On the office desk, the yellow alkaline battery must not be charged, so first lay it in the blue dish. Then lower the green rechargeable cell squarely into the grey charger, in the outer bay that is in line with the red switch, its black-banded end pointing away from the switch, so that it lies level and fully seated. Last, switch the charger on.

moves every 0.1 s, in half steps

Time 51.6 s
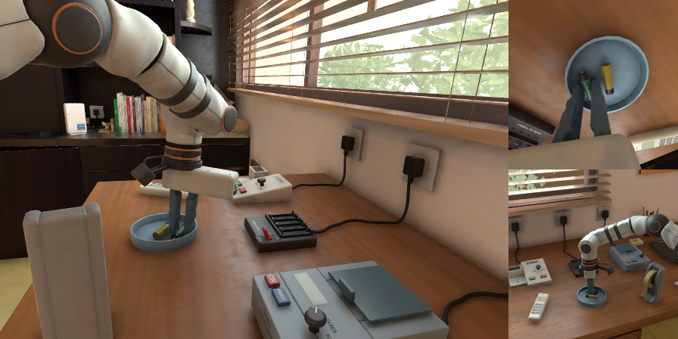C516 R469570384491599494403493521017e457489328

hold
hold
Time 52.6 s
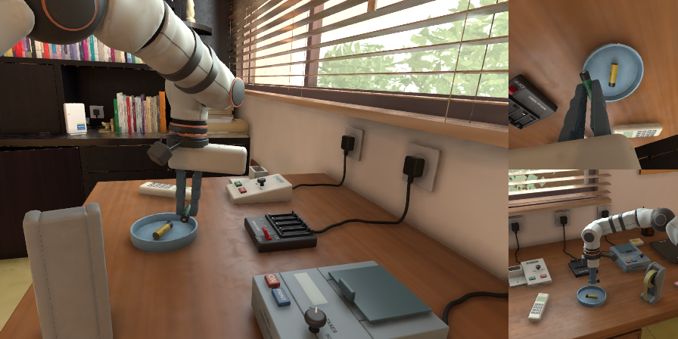C516 R474559381494600495401494491012e459484323

R533500478503440495500
R533498478503438495500
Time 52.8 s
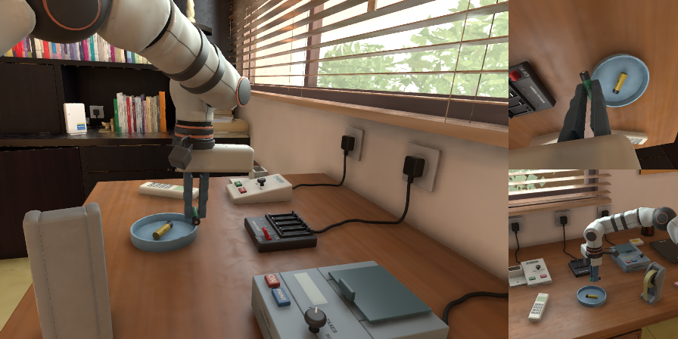C516 R478560379497600495405496468012e461484321

R533498478503436495500
R533500478503438495500
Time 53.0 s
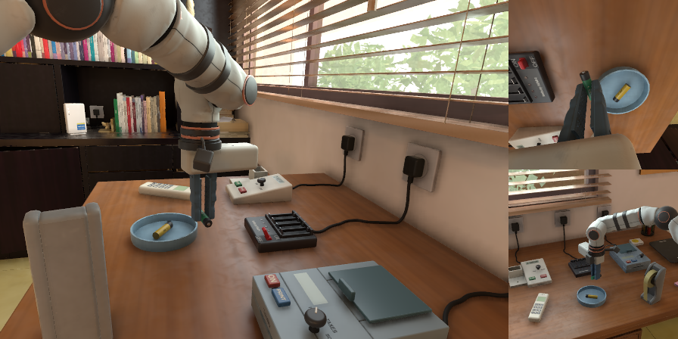C516 R482560377500600496416498446012e462484319

R534500476500438496500
R534500476498438495500
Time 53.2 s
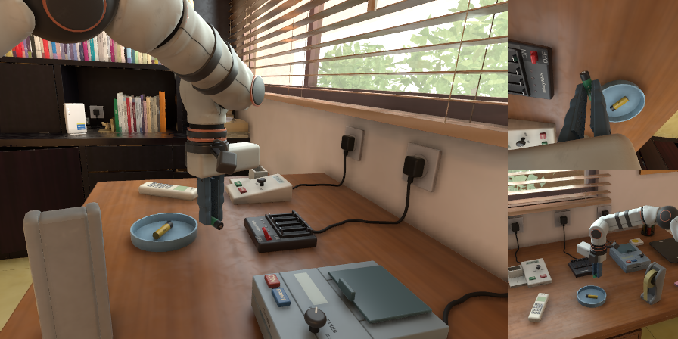C516 R486560374502600496431499427012e464484316

R531500478498440495500
R524510482500452496500
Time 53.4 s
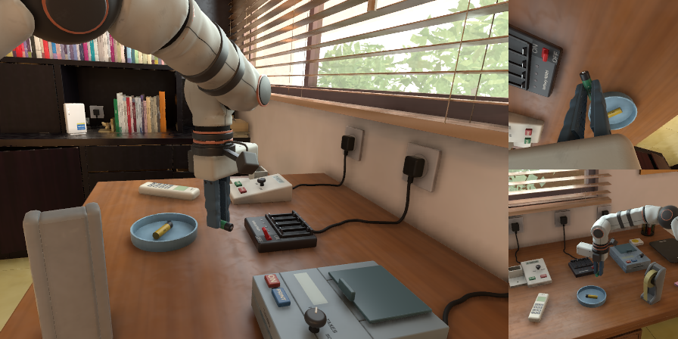C516 R489560372505600497449500414012e466485314

R517524487499466497500
R508538493499482497500
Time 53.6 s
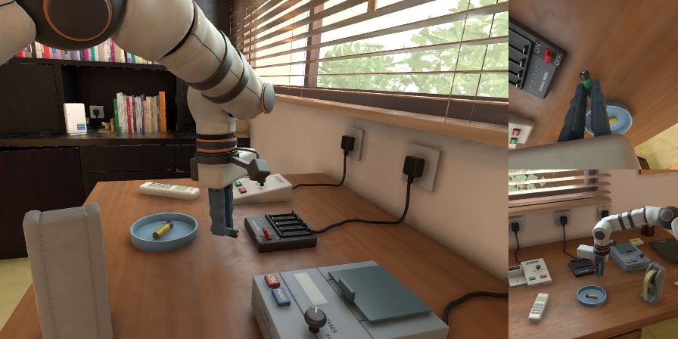C516 R491564371506600497458500409012e467486313

R502546497
R498536499
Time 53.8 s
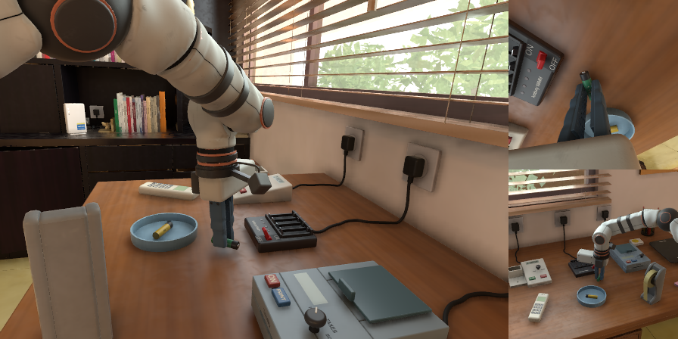C516 R491569371507600497459500409012e467488314

R498520499
R498508499
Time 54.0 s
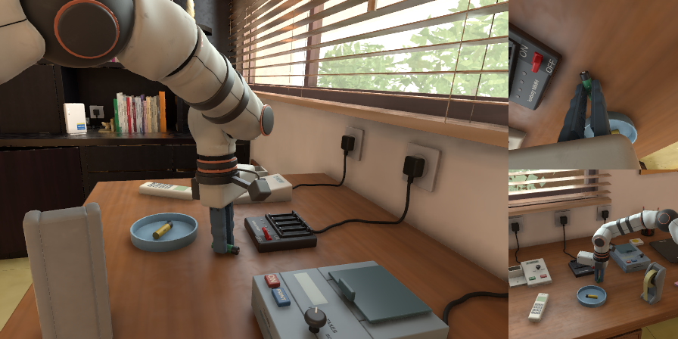C516 R491571371507600497459500409012e467489315

hold
hold
R498500499500500500510
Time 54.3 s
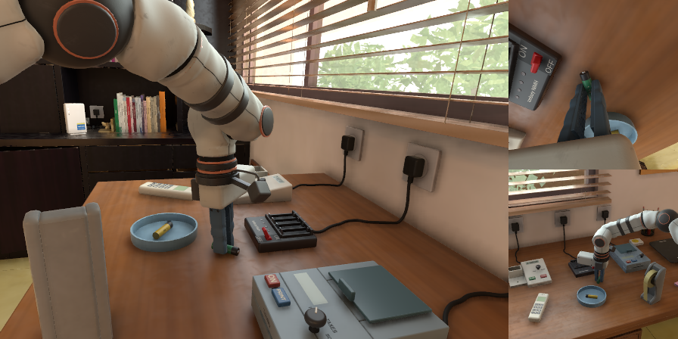C516 R491571371507600497459500409012e467489315

R498500499500500500505
hold
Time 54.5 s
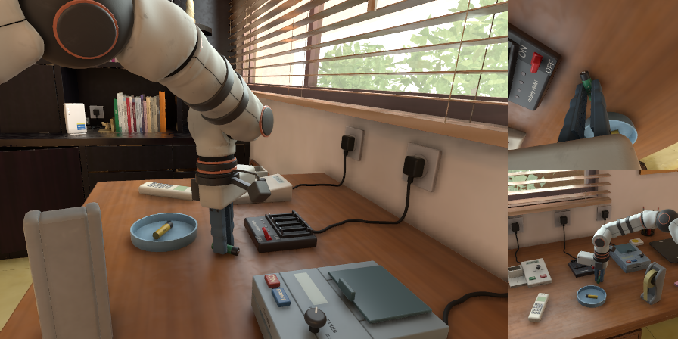C516 R491571371507600497459500409017e467489315

hold
hold
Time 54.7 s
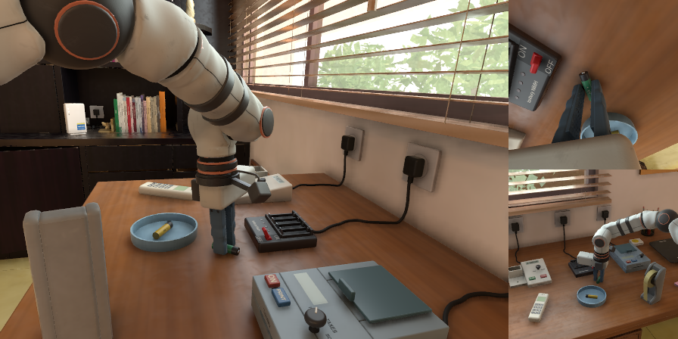C516 R491571371507600497459500409017e467489315

hold
R497498498498500495500
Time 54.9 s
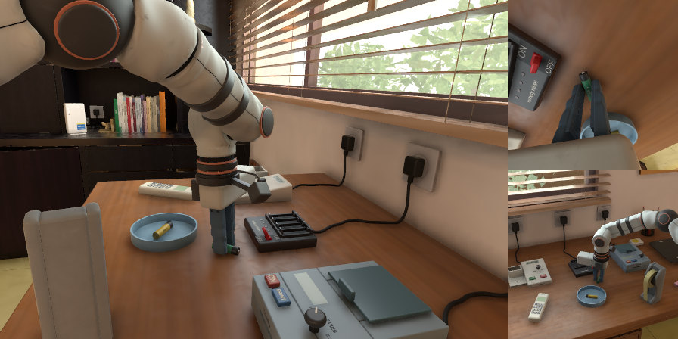C516 R491571371507600497459500409017e467489315

R498496496493500484500
R501494494489498475500
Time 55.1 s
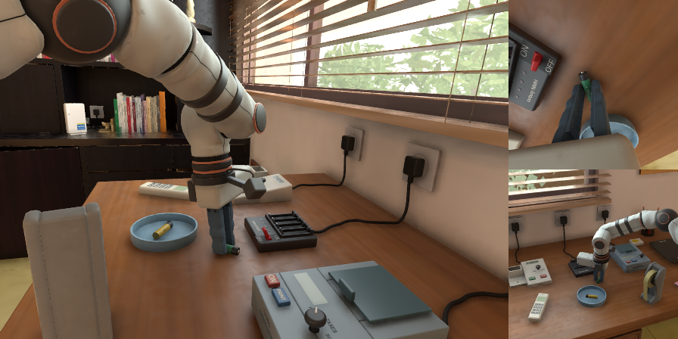C516 R492571370515599494459500409017e466488316

R504494493486500469500
R505494496485500466500
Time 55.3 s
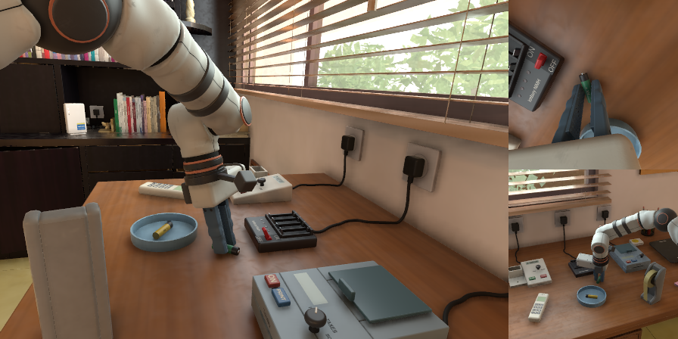C516 R492570370527596488459500409017e464486319

R504494498484500468500
R501496498489500475500
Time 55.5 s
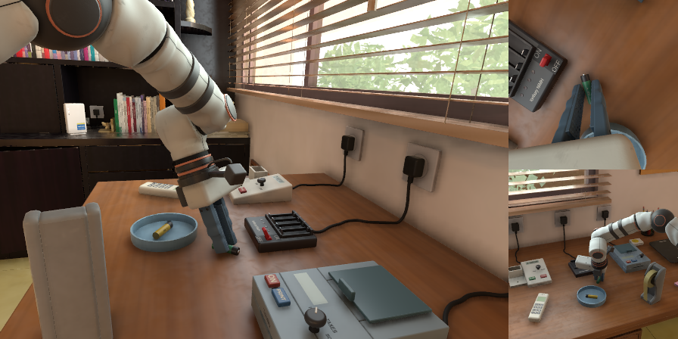C516 R493570370537591483459500409017e460485323

hold
hold
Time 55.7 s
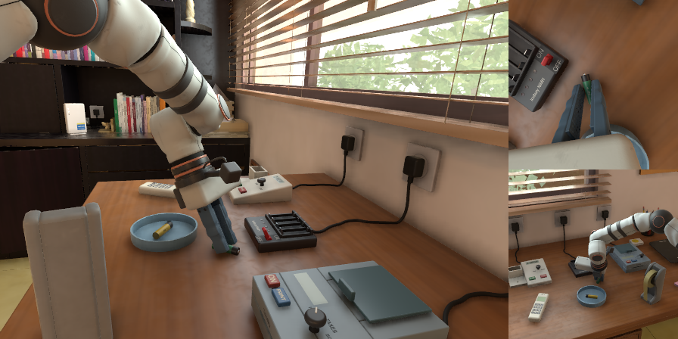C516 R493570370540590482459500409017e458485324

hold
R498498499500500500483
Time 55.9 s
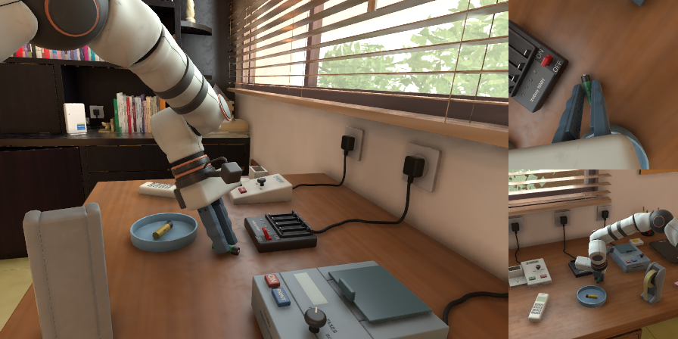C516 R493570370540590482459500409017e458485324

hold
hold
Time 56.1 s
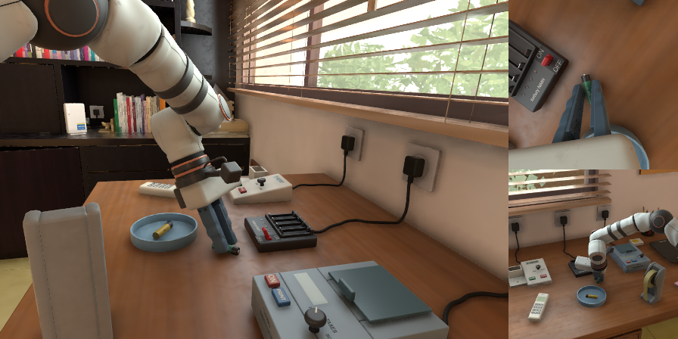C516 R493570370540590482459500409013e458485325

hold
hold
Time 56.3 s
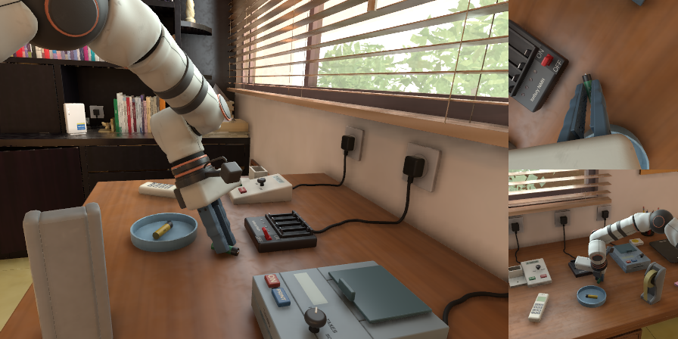C516 R493570370540590482459500409012e458485325

hold
R498490499
R499476497
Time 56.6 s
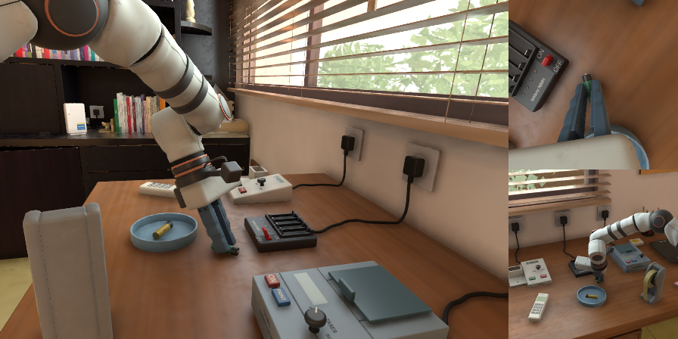C516 R493569370540590482459500409012e458485324

R499456497500498500500
R501434498
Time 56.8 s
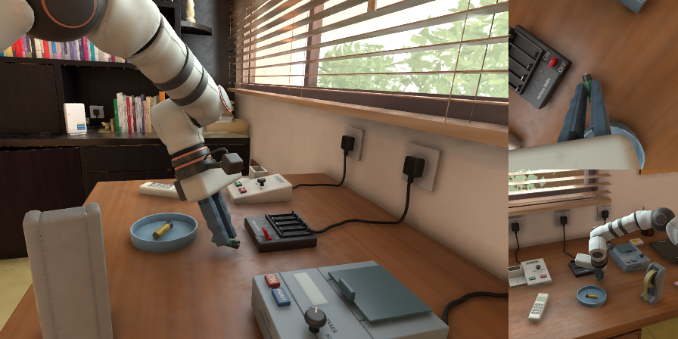C516 R493565370540590483460500408012e458483323

R512434502501492503500
R532454509502480505500
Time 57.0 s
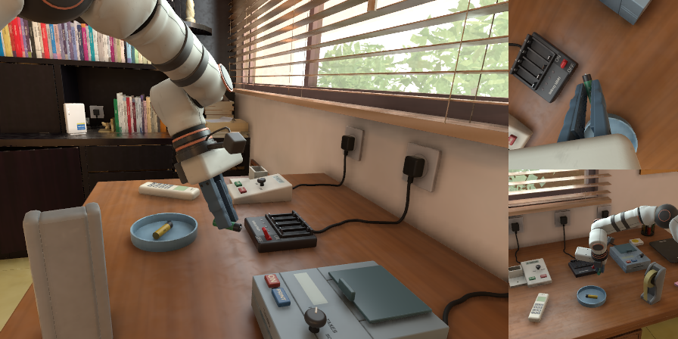C516 R494557370539591484462500407012e459480320

R549476514503470506500
R559490517507464508500
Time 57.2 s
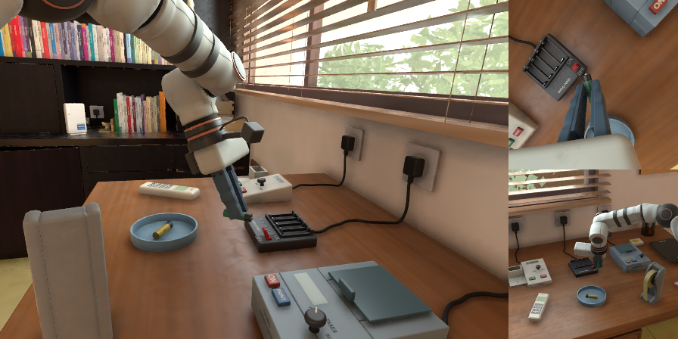C516 R500555372538592489473500404012e461481318

R561498518508462507500
R561500518509460505500
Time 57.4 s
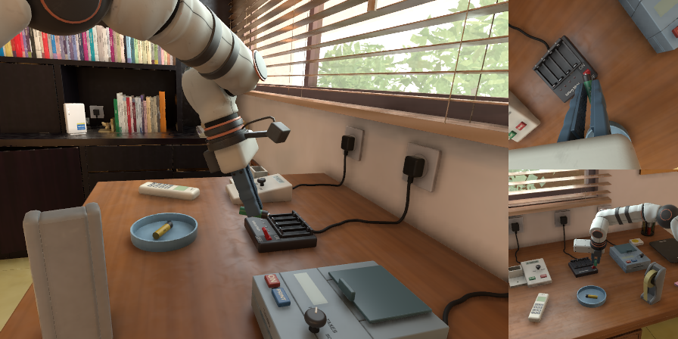C516 R507555374536593497487502401012e464484316

R563500519510460503500
R563500519510460503500
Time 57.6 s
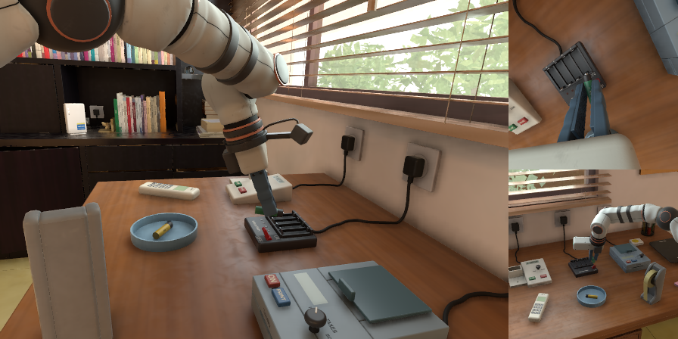C516 R514555376534594506502505400012e466487315

R555504517508464502500
R543512513507470499500
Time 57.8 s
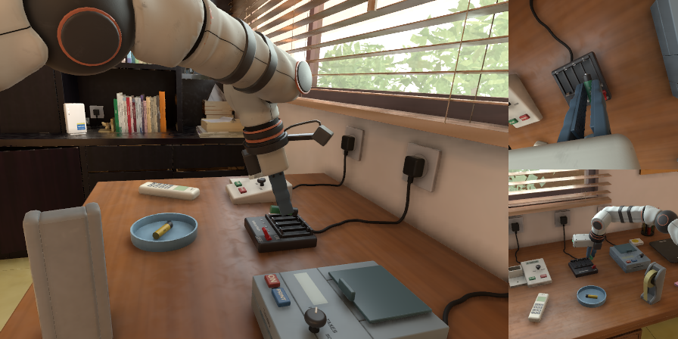C516 R520555378531594513516508402012e468491316

R527520509505480498500
R512520502
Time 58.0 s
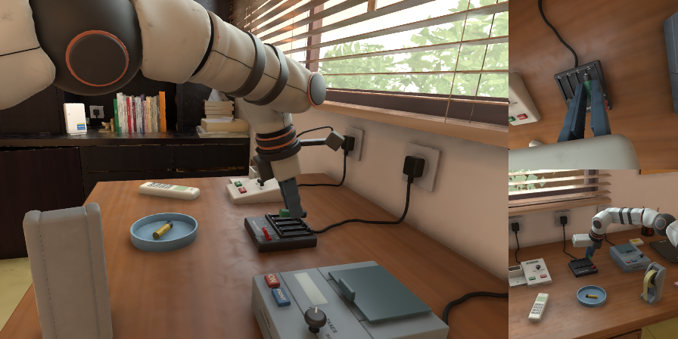C516 R523558380530594517524510404012e469495316

R503516499501498498500
R498508499
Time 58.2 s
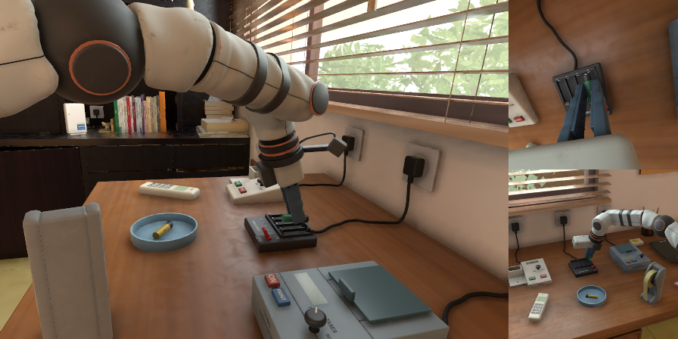C516 R524560380530594518525510404012e469496316

R497504498
hold
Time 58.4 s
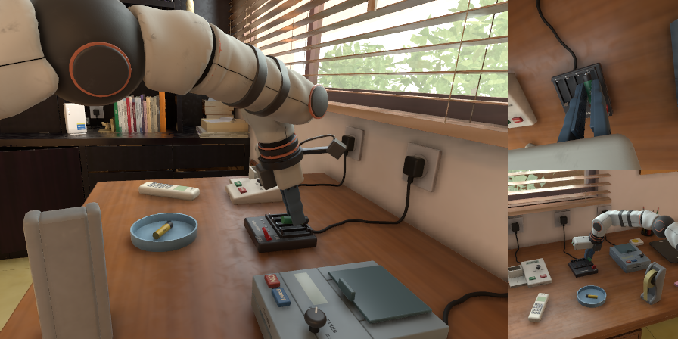C516 R524560380530594518525510404012e469496316

hold
hold
R497502498
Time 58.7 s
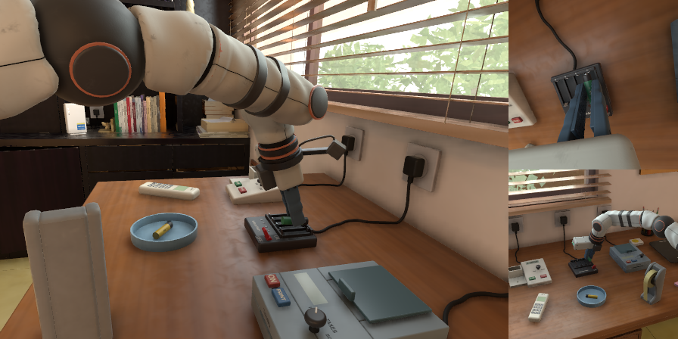C516 R524560380530594518525510404012e469496316

R498506496500502500500
R498510496
